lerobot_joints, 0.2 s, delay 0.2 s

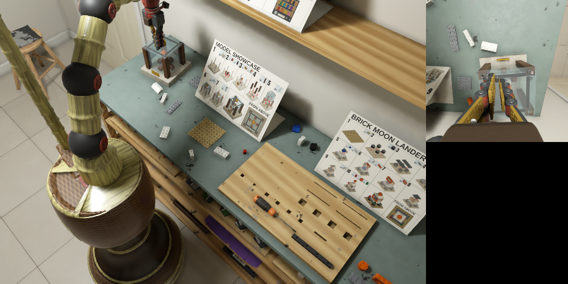R joints -38 24 22 72 0 63 -157, 562 409 221, 0 -1 -100, -25 97 -1, 8. Torso joints 212. Base. Camera -55 -830 1298, 35 47 -81, 79 -61 -1
{"j1.pos": -37.7, "j2.pos": 24.0, "j3.pos": 21.6, "j4.pos": 71.7, "j5.pos": -0.3, "j6.pos": 62.9, "j7.pos": -156.7, "grip.pos": 6, "t1.pos": 212.1, "forward.pos": 0.0, "left.pos": 0.0, "turn_left.pos": 0.0}

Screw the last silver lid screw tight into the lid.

{"j1.pos": -40.4, "j2.pos": 43.3, "j3.pos": 12.3, "j4.pos": 49.8, "j5.pos": 0.2, "j6.pos": 73.9, "j7.pos": -162.7, "grip.pos": 0, "t1.pos": 212.1, "forward.pos": -0.1, "left.pos": 0.2, "turn_left.pos": 0.0}
